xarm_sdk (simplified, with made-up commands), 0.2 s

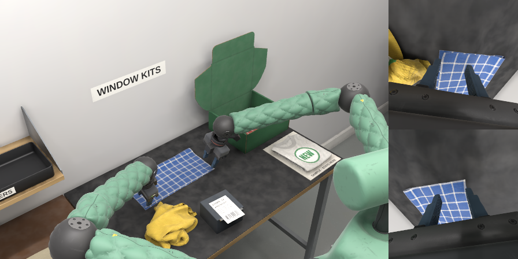R 848 -142 46, 29 9 -95, -96 6 -29, 47. L 842 188 44, 29 -10 -95, 96 1 29, 47. Base. Camera -197 761 1223, 63 -50 -59, -63 -78 -2
right.set_servo_cartesian([847.8, -141.6, 46.2, -163.2, 6.1, -91.6])
right.set_gripper_position(361)
left.set_servo_cartesian([842.2, 188.4, 44.5, 162.8, 5.8, 88.6])
left.set_gripper_position(361)
base.move(0.0, 0.0, 0.0)

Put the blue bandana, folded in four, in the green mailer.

right.set_servo_cartesian([841.7, -140.5, 68.9, -164.9, 6.1, -93.8])
right.set_gripper_position(385)
left.set_servo_cartesian([837.5, 186.9, 67.1, 165.1, 6.2, 86.3])
left.set_gripper_position(384)
base.move(0.0, -0.1, 0.0)
